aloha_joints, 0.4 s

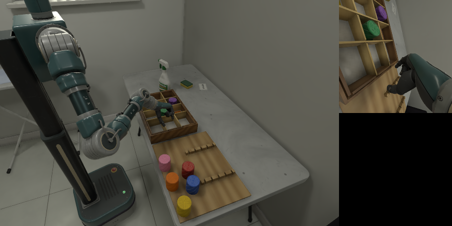R joints -1 44 -33 118 -6 -66 24, 444 -228 143, 16 -43 -89, 95 30 2, 39, tips 15 10 125, 15 84 126, 6 43 74, -10 41 66, -21 39 59. Torso joints 832. Base. Camera 47 -879 815, 41 66 -63, 85 -53 0
[-0.023, 0.761, -0.569, 2.066, -0.101, -1.151, 0.425, 0.40, 0.015, 0.010, 0.125, 0.015, 0.084, 0.126, 0.006, 0.043, 0.074, -0.010, 0.041, 0.066, -0.021, 0.039, 0.059, 0.832, 0.000, 0.000, 0.000]

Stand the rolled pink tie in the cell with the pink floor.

[-0.343, 0.973, -0.367, 2.152, -0.128, -1.061, 0.639, 0.40, 0.015, 0.009, 0.125, 0.015, 0.083, 0.126, 0.006, 0.043, 0.074, -0.010, 0.041, 0.065, -0.021, 0.039, 0.059, 0.832, 0.000, 0.000, 0.000]
